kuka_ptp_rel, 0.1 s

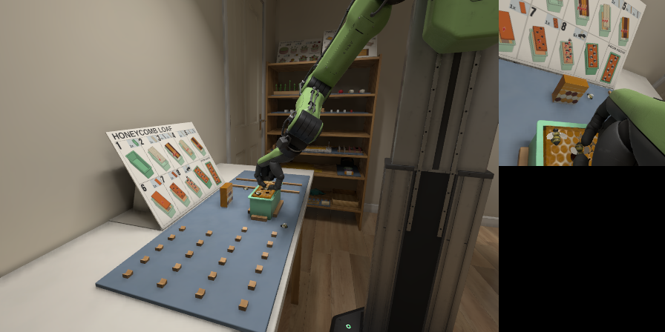R joints -32 37 109 -95 128, 197 -442 86, 3 -3 -100, -37 -93 1, 5, tips 17 32 106, 18 60 108, 7 44 68, -10 41 61. Torso joints 905. Base. Camera 812 -181 330, -86 -45 -25, -46 89 -1

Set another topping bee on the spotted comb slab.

PTP_REL {A1 0.30, A2 -0.28, A3 -0.57, A4 0.34, A5 -0.25}
GRIP(2.8)
